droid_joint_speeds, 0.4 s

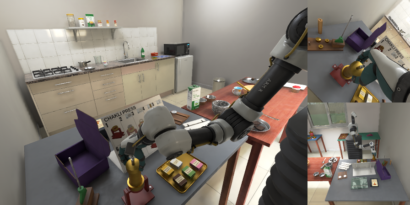R joints 10 20 98 -13 -91 63, 439 -432 184, 0 1 -100, 41 -91 -1, 48, tips 15 15 124, 24 78 125, 6 78 126, -10 42 57, -22 42 51. Torso joints 456. Base. Camera 571 -54 594, -47 -78 -41, -84 53 -5

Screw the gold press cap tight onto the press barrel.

[0.56, -0.20, -0.79, -0.34, -0.72, 1.31, 0.66, 0.000, 0.000, 0.000, 0.000, 0.000, 0.000, 0.000, 0.000, 0.000, -0.001, 0.002, -0.002, 0.000, 0.000, 0.000, 0.000, 0.000, 0.000, 0.000]
